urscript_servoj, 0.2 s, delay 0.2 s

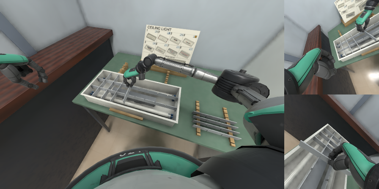R joints 63 36 -73 89 82 -50 -21, 510 -28 146, 1 7 -100, 42 90 6, 0, tips 15 41 124, 23 53 125, 7 53 124, -10 43 56, -22 42 51. L joints 13 66 12 126 75 -87 11, 408 309 340, 0 0 -100, -94 35 0, 18, tips 15 -30 124, 24 -63 125, 6 -64 125, -10 -40 66, -21 -40 59. Torso joints 364. Base. Head -12 51. Camera 86 -15 594, 60 -13 -79, -20 -98 1
servoj([1.0935, 0.6345, -1.2736, 1.5472, 1.4266, -0.8722, -0.3667]) # right
rq_move(255) # right
set_thumb([0.015, 0.041, 0.124]) # right
set_index([0.023, 0.053, 0.125]) # right
set_middle([0.007, 0.053, 0.124]) # right
set_ring([-0.010, 0.043, 0.056]) # right
set_little([-0.022, 0.042, 0.051]) # right
servoj([0.2247, 1.1466, 0.2074, 2.2037, 1.3025, -1.5142, 0.1978]) # left
rq_move(207) # left
set_thumb([0.015, -0.030, 0.124]) # left
set_index([0.024, -0.063, 0.125]) # left
set_middle([0.006, -0.064, 0.125]) # left
set_ring([-0.010, -0.040, 0.066]) # left
set_little([-0.021, -0.040, 0.059]) # left
set_torso([0.364])
set_base([0.000, 0.000, 0.0000])
set_head([-0.2064, 0.8897])

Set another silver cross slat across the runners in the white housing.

servoj([1.0884, 0.5610, -1.2982, 1.4840, 1.3136, -0.8226, -0.2439]) # right
set_thumb([0.021, 0.081, 0.100]) # right
set_index([0.018, 0.031, 0.114]) # right
set_middle([0.004, 0.036, 0.114]) # right
set_little([-0.021, 0.041, 0.052]) # right
servoj([0.2243, 1.1459, 0.2084, 2.2038, 1.3034, -1.5145, 0.1977]) # left
set_thumb([0.015, -0.030, 0.125]) # left
